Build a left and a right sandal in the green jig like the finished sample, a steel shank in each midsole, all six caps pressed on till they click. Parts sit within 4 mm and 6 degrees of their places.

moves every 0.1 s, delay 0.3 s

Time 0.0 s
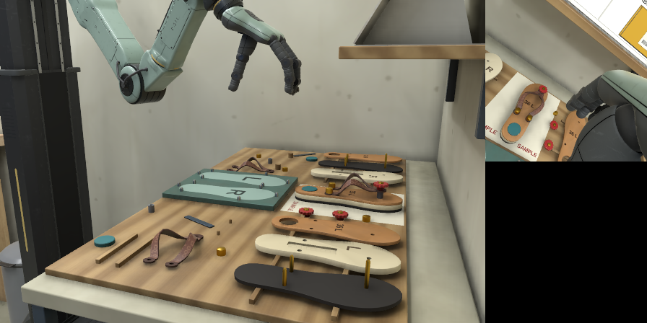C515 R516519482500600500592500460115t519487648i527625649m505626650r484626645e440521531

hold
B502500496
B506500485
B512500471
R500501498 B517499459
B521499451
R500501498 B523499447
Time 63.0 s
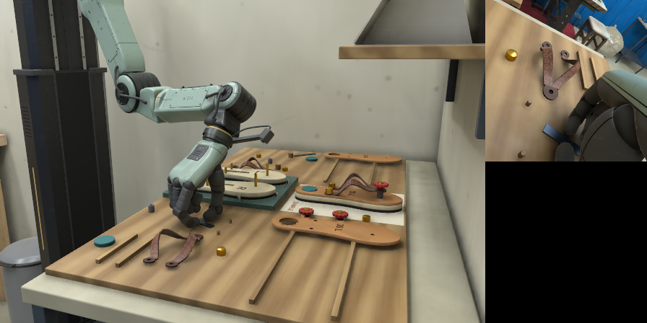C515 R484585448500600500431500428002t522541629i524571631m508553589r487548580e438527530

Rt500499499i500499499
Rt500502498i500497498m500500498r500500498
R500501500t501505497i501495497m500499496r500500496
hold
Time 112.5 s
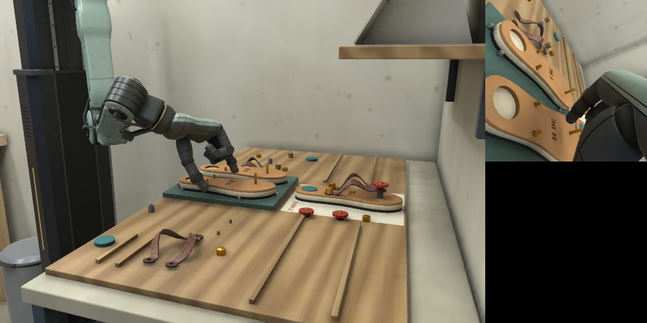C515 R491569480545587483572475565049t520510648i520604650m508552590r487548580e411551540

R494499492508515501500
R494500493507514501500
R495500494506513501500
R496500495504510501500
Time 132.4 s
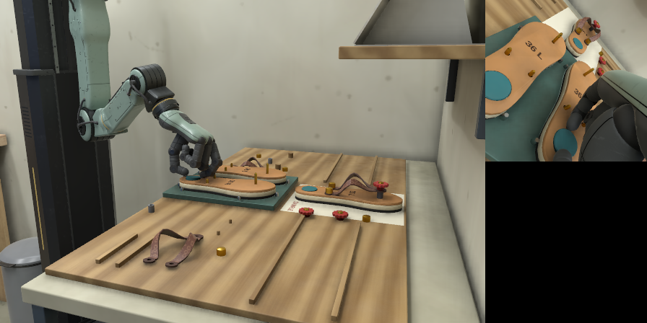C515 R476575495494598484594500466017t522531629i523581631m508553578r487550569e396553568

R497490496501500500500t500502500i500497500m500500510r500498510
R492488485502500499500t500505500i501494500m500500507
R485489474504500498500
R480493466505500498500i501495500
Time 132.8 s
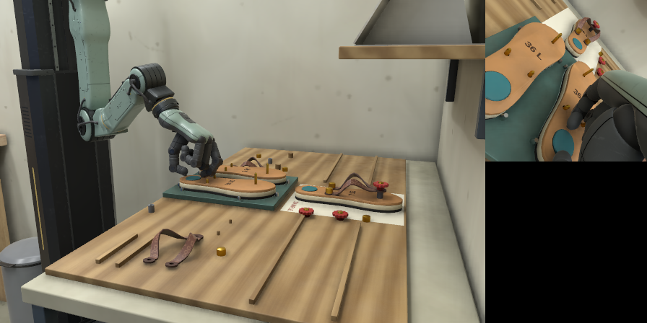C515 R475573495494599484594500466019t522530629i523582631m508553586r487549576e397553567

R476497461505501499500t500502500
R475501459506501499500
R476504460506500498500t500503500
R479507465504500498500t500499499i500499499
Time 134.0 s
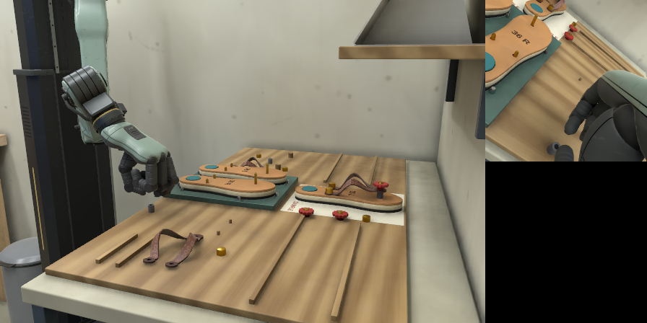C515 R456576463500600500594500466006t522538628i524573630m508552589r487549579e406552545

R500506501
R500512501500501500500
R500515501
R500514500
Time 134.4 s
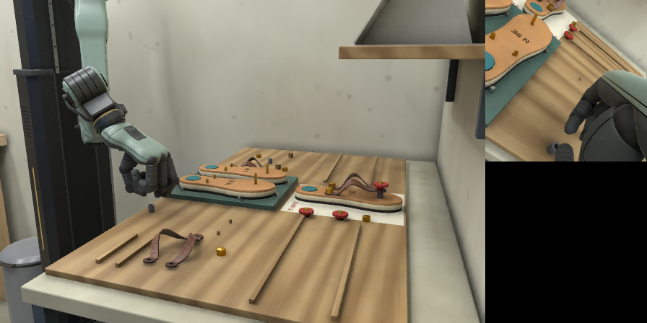C515 R456576463500600500594500466006t522539629i524574630m508552590r487548580e405552545

R500510500
R500506500t500502499i500499500
R499503500t500505499i500495500
R499502500t500505500
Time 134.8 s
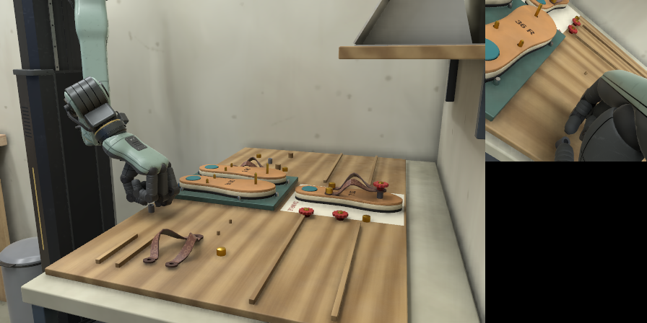C515 R456583463500600500594500465006t522539629i524574630m508552590r487548580e405552547

R500501500i501495500
Rt500499500i500499500
Rt500501498i500498498m500500498r500501498
Rt501503498i501497498m500499496r500500496
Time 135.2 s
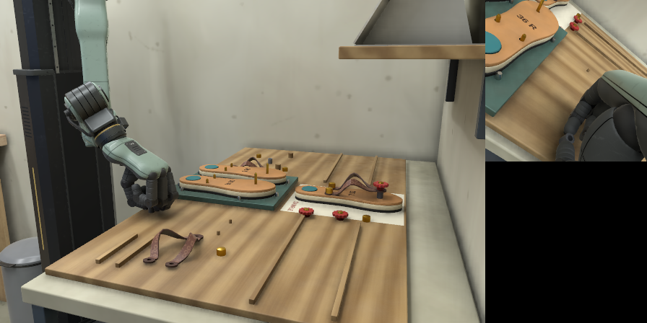C515 R456584463500600500594500465000t522542629i524570631m508552590r487548580e405552548

hold
Rt501504499i501496499m500500496r500500496
R500498500m500500496r500500497
R501492500m500500496r500500497
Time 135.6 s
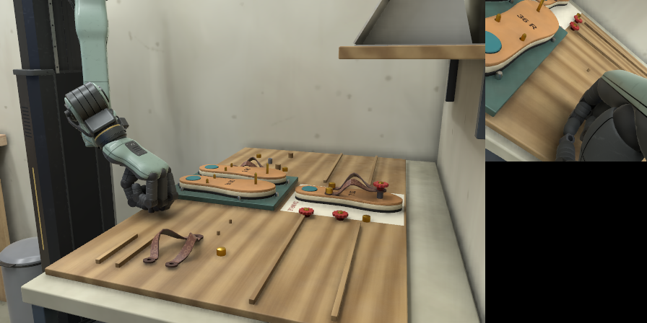C515 R456584463500600500594500465000t523542628i525570630m508552586r487548576e405552548

R503486502i500496498m500500496r500501497
R512480508
R523476514m500500496r500501497
R532477521
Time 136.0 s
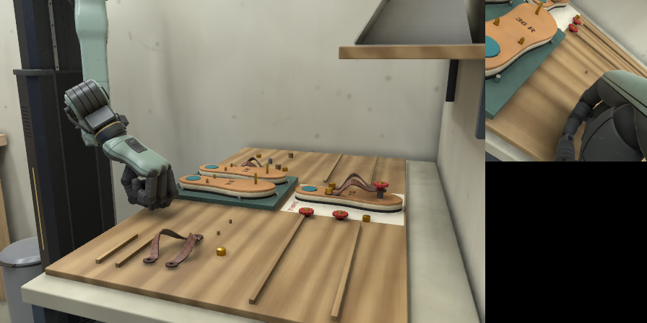C515 R457581463500600500594500465000t523543628i525570631m508552581r487549572e405552547

R538482525m500501497r500501497
R541486526
R542489527
R543491527m500501499r500501499
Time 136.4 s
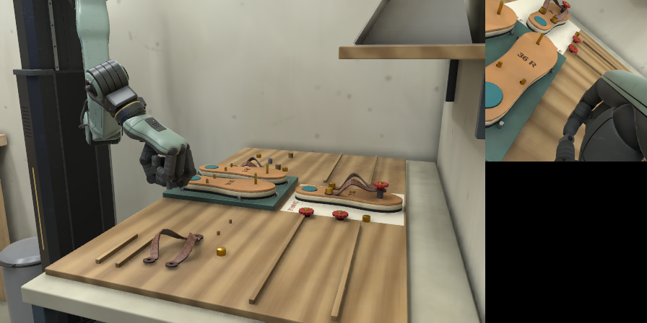C515 R470571472500600500594500465000t523543628i524570630m508552577r487550569e408552548

R543492527
R543494527
R543495527
R542497528
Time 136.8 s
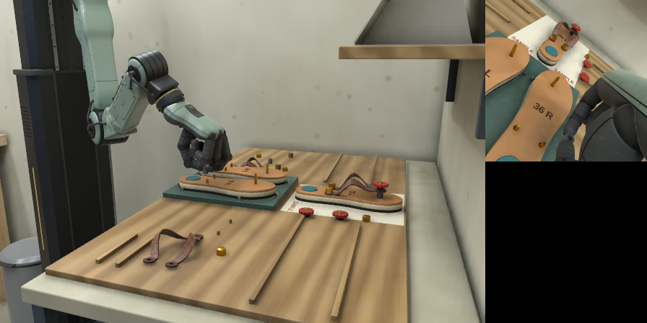C515 R489567484499600500594500465000t523543628i524570630m508554576r487551567e412552549

R542497527
R539499524
R533500522
R525502516
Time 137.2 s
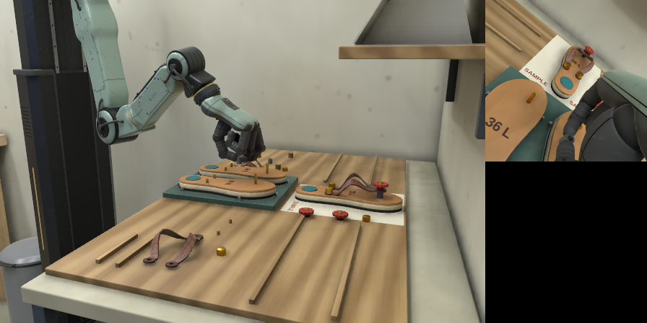C515 R510565498499600500594500465000t523543628i524570630m508554575r487551567e419551549

R517503510
R508502505
hold
hold
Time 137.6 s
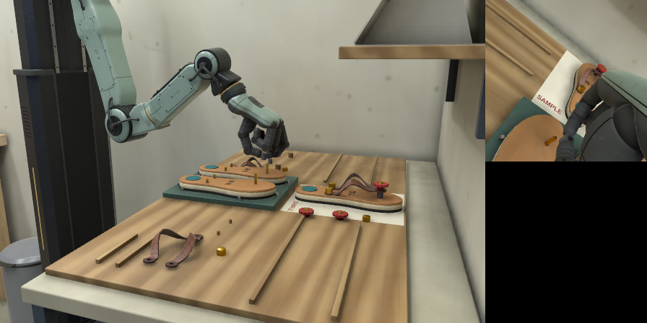C515 R520566505500600500594500465000t523543628i524570630m508554575r487551567e425550549

hold
R500503500
R501506500500499500500
R501508500
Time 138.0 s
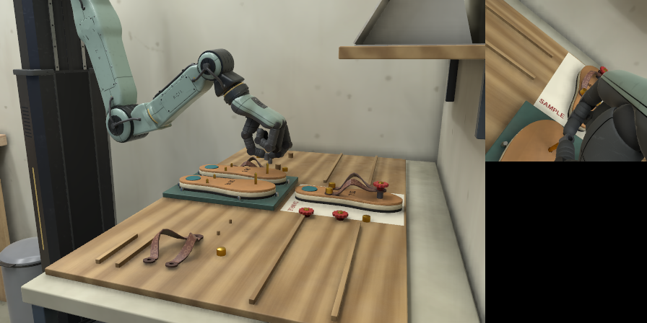C515 R520566505500600500594500465000t523543628i524570630m508554575r487551567e425550549

R500509500
R499511500
R499512500
R500512500
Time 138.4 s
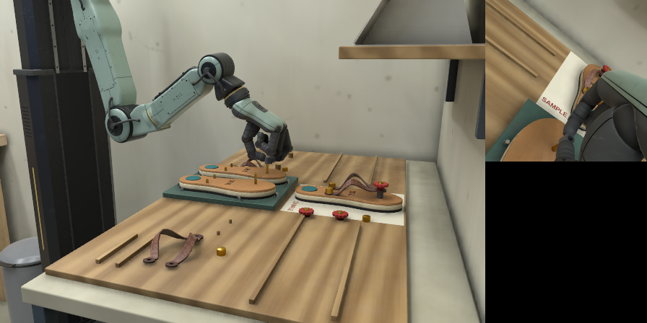C515 R520569505500600500594500466000t523543628i524570630m508554575r487551567e424550550

R500510500
hold
R500501500
hold
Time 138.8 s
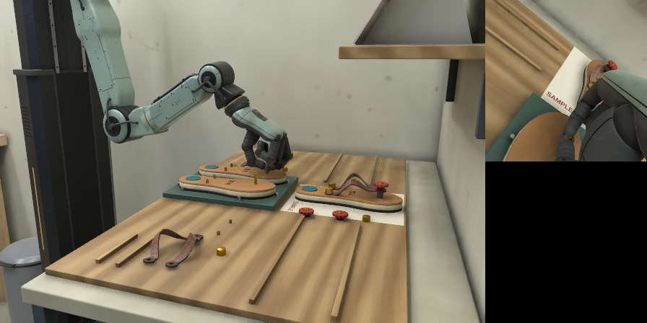C515 R520575505500600500594500466000t523543628i524570630m508554575r487551567e422551551

hold
Rt500503499i501497499
R500499500t500501500i500499500
Rt500499500i500501500
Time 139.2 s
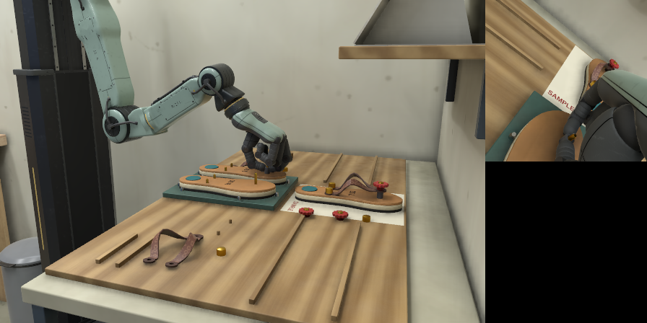C515 R520575505500600500594500466000t523543628i524570630m508554575r487551567e422551551

hold
Rt500499500
Rt500499500i500501500
Rt500497500i499503500
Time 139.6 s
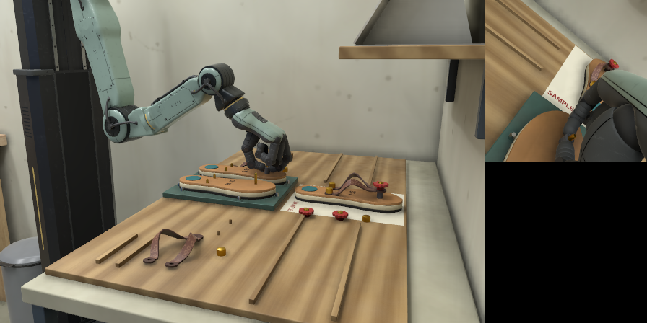C515 R520575505500600500594500466002t523541628i524571631m508554575r487551567e422551551

R500499500t500499500i499501500
R500493501t500496500i499504500m500499503r500499503
R500489505t500499500i500501500m500498508r500499506
R502492521m500499510r500499507
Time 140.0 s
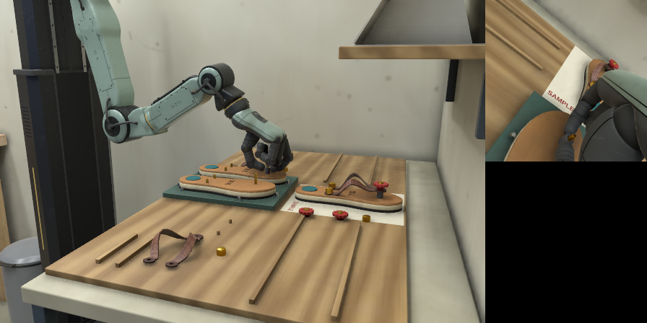C515 R520574505500600500594500466005t523539628i524573631m508554576r487551567e422551551

R504498537r500499507
R505500547m500501506r500499506
R506501552m500500503r500499504
R506502553m500500503
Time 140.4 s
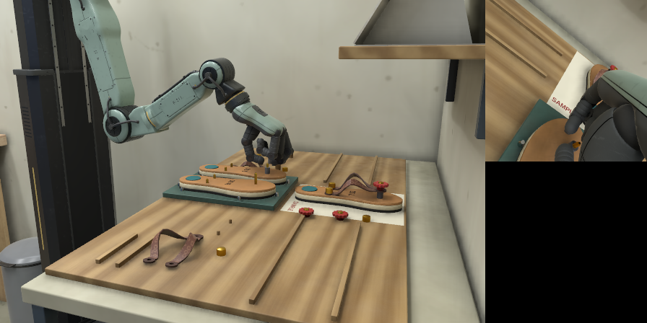C515 R521571514500600500594500466006t522538628i524574631m508552585r487550575e421551553

R505502552r500499501
R505503552
R506503552r500500501
R506504548
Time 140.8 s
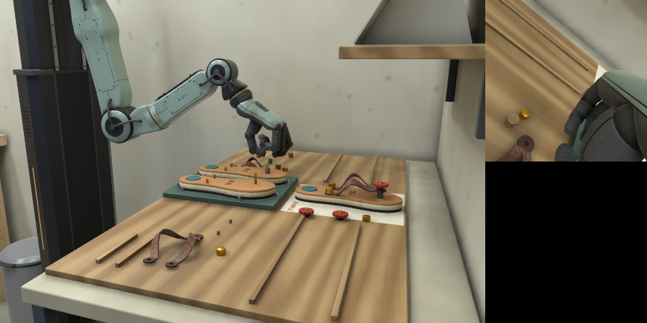C515 R523572540500600499594500466006t523538628i524574631m508552589r487548579e417552559

R505506541
R503507530
R502507519
R501504509
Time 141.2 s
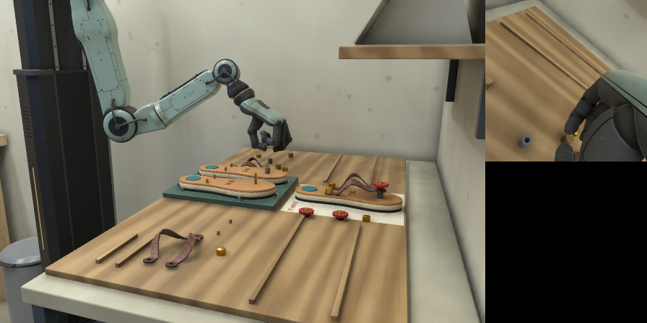C515 R525574560500600499594500466006t523538628i524574631m508552589r487548580e417552563

hold
R500500500
hold
R500501500
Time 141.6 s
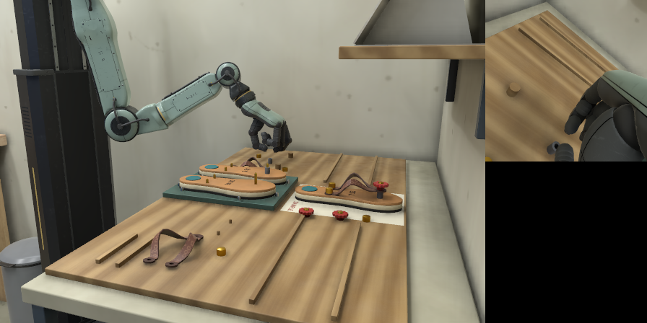C515 R526576564500600500594500466006t523538628i524574631m508552589r487548580e417552564

R500507500501500500500
R500513500
R500514500
R500514500
R500510500
R500506500t500501500i500498500
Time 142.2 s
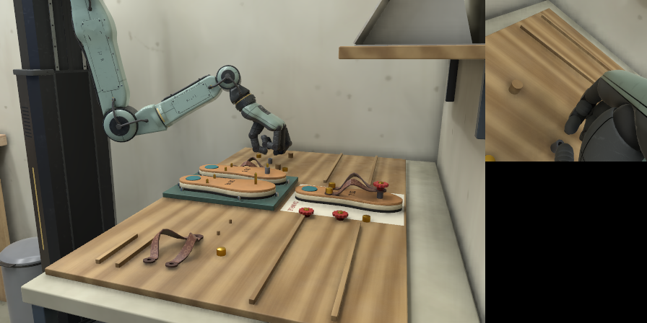C515 R526580564500600501594500466006t523538628i524574631m508552589r487548580e415553564

R500503500t500504500i501495500
R500502499i501495500
Rt500504500i501495500
Rt500499500i500499499
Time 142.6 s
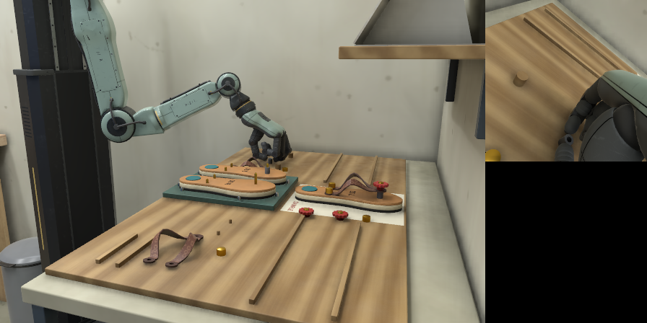C515 R526584564500600501594500466005t523539628i524573631m508552589r487548580e414553564

Rt500501499i500498498m500500499r500500498
Rt500503498i500496497m500499496r500500496
hold
Rt501504499i501496499m500500496r500500496
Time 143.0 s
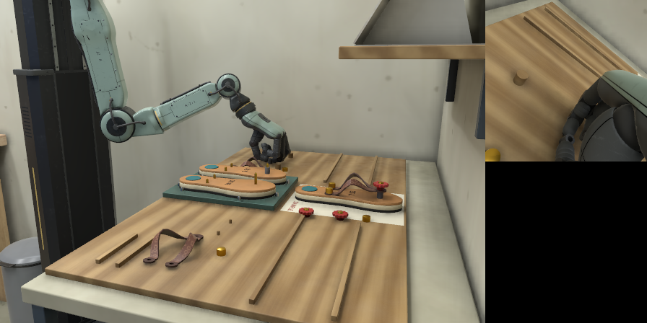C515 R526584564500600501594500466001t522541628i525569630m508552589r487549579e414553564

R500498500m500500496r500500497
R499492499m500500496r500500497
R499484496m500500496r500501497
R497479484
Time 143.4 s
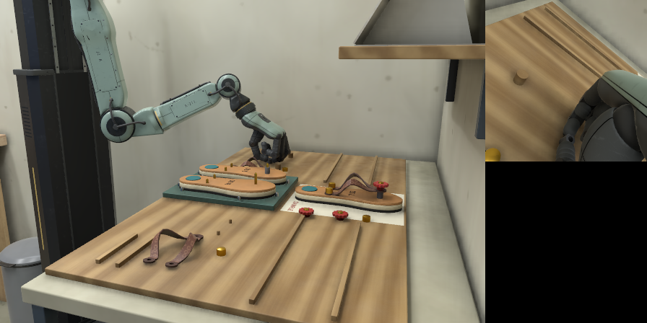C515 R526584564500600501594500466000t522542628i525569630m508552585r487549575e414553564

R495476470i500496498m500500496r500501497
R493478459
R491483452m500501497r500501497
R490487449
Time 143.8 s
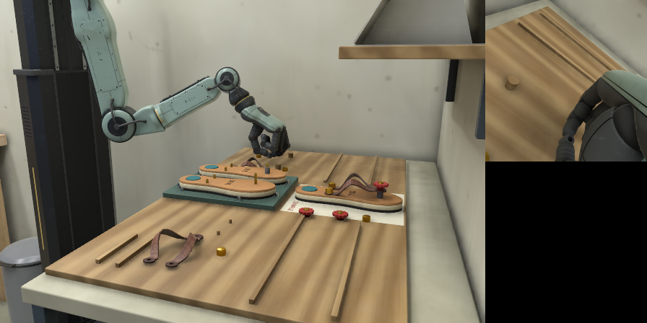C515 R525576559500600501594500466000t523542628i525569631m508552580r487550571e416553563

R491489449
R491492449t500504498m500501499r500501499
R491493448
R490494447
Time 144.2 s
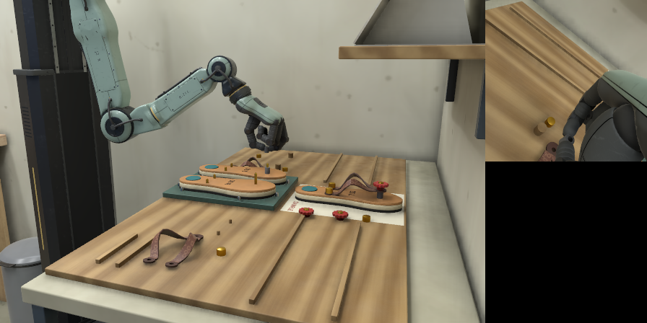C515 R521569537500600501594500466000t523542628i524568631m508553576r487551568e418552559

R490495448
R490497448
R491498449
R492499452
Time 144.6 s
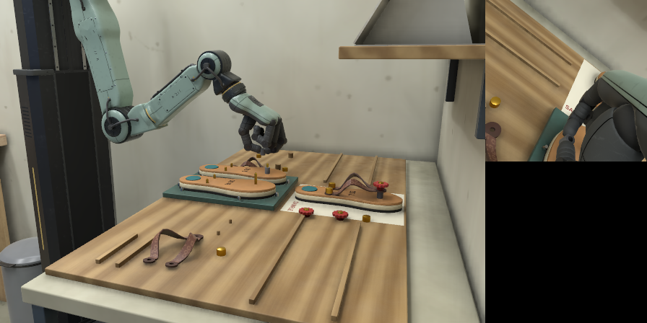C515 R517566514500600501594500466000t522542628i524569631m508554576r487551567e421551552

R492500458
R494502468
R496502479
R498501490
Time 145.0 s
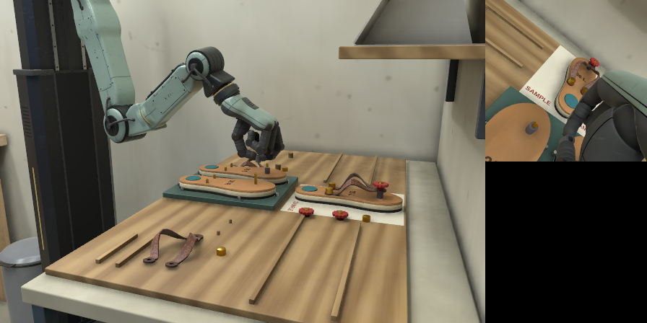C515 R514565492500600501594500466000t522542628i524569631m508554576r487552567e425549543

hold
hold
hold
R501504501
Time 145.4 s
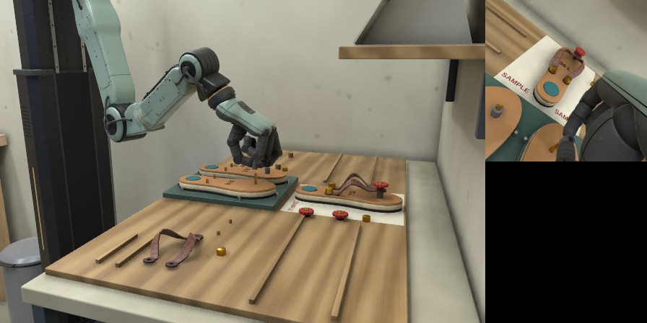C515 R512566483500600501594500466000t522542628i524569631m508554576r487552567e426548540

R502507501499501500500
R501508501
R500509501
R500511500
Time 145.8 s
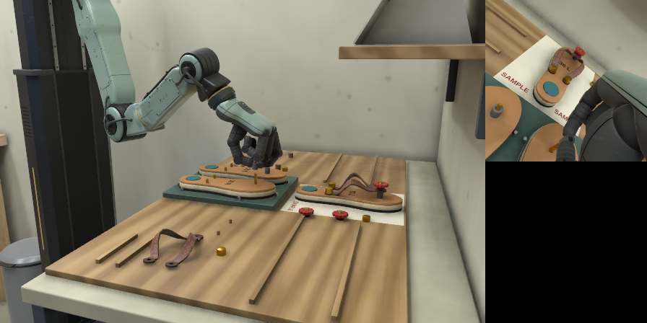C515 R512567484500600501594500466000t522542628i524569631m508554576r487552567e425548541

R500513500
R500512500
R500509500
R500505501
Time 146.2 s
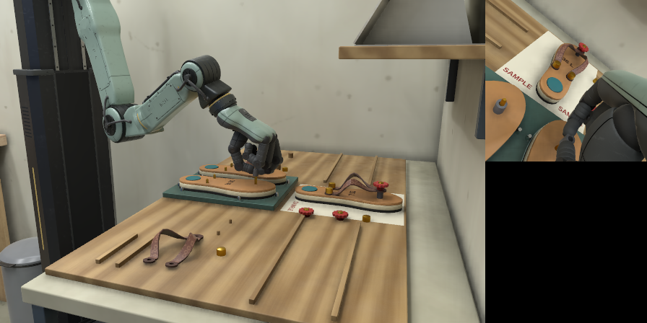C515 R513572484500600500594500465000t522542628i524569631m508554576r487552567e424549542

hold
R500500500
hold
Rt501503499i501497499
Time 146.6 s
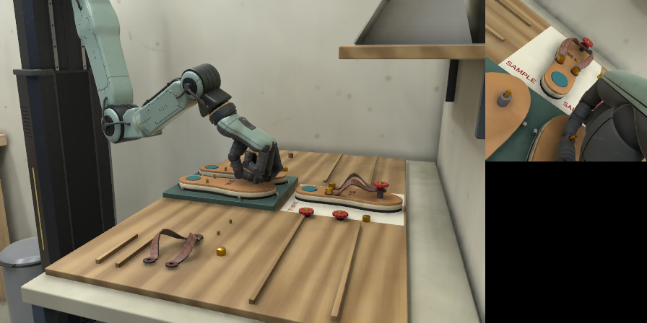C515 R513575484500600500594500465000t522542628i524569631m508554576r487552567e423549543

R500499500t500501500i500499500
Rt500499500i500501500
hold
Rt500499500
Rt500499500i500501500
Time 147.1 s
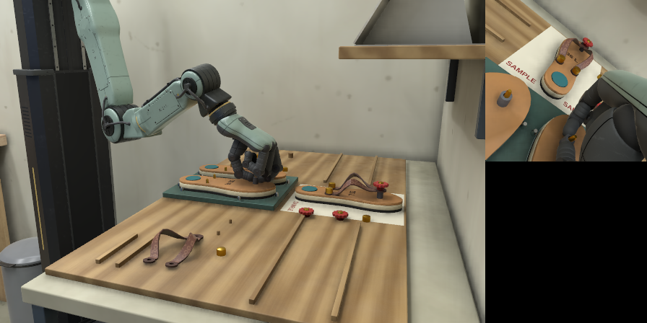C515 R513575484500600500594500465002t522541628i524570631m508554576r487552567e423549543

Rt500497500i499503500
Rt500495500i499505500
R500498500t500499500i500502500m500499503r500499503
R500493500t500497500i499504499m500499508r500498507
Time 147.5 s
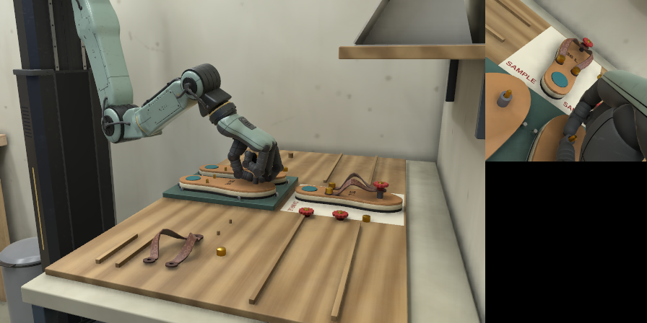C515 R513575484500600500594500465004t522540628i524571631m508554576r487552567e423549543

R498488497t501500501i500502500m500498509r500497508
R491490484501500500500i500501500m500500507r500498507
R484493471502500500500t500501500m500500506r500499505
R479496461503500499500
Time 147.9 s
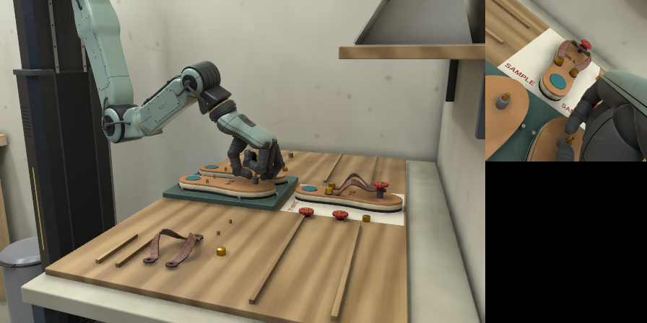C515 R512572483500600500594500465009t522536628i524576630m508552583r487549574e424549542

R477497456504500499500r500500502
R475497456504500499500
R476497456503500499500
R476498456503500499500
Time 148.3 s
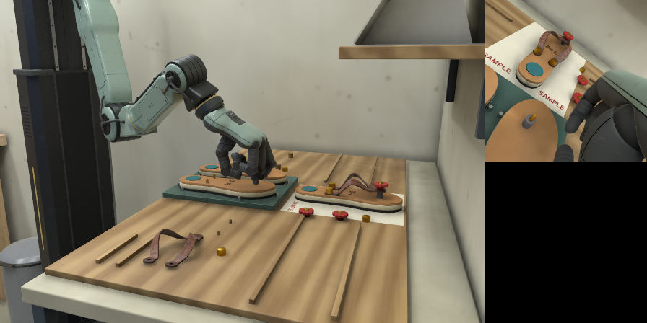C515 R504570467501600505594500465008t522537628i524576631m508552589r487548579e424546533

R476499457503500499500
R478500461502500499500
R481501466502500499500
R486502475
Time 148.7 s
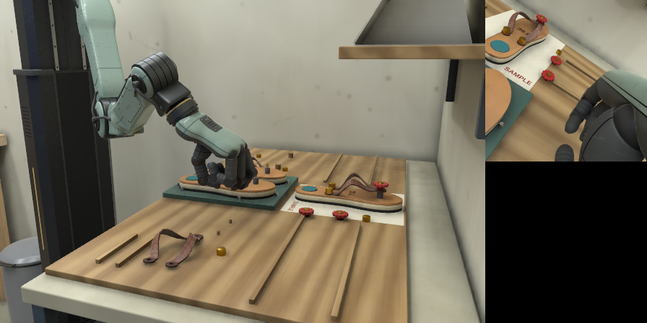C515 R494569448503599510594500465008t522537628i524576631m508552589r487548579e424541519

R491503483501501500500
R496502492
hold
R500500501499500500500
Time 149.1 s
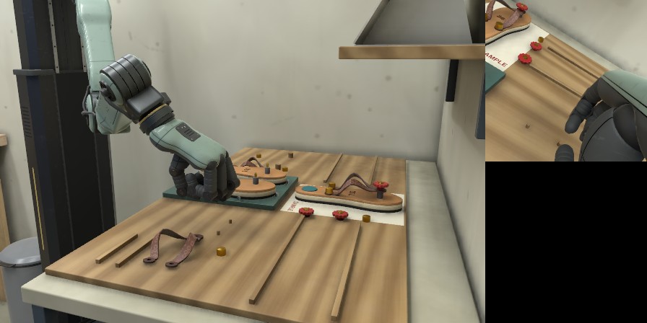C515 R487570436504599513594501465008t522537628i524576631m508552589r487548579e423536511

hold
hold
Rt501496505i499505507
Rt500484516i496520517
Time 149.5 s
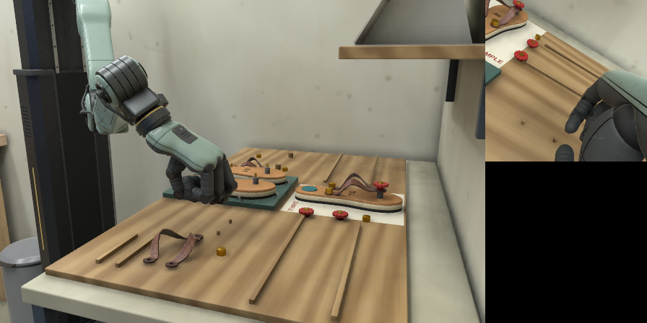C515 R487570435505599513594500465008t522537628i524576631m508552589r487548579e422536511

Rt500468520i496537518m500500501
Rt499462513i498537509
Rt499469503i500526499
Rt498482499
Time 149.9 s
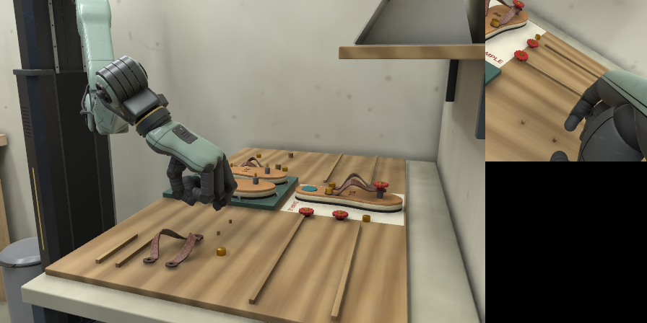C515 R487570435504599513594500465037t522520645i520599649m508552589r487548579e422537511

hold
Rt498497499
hold
hold
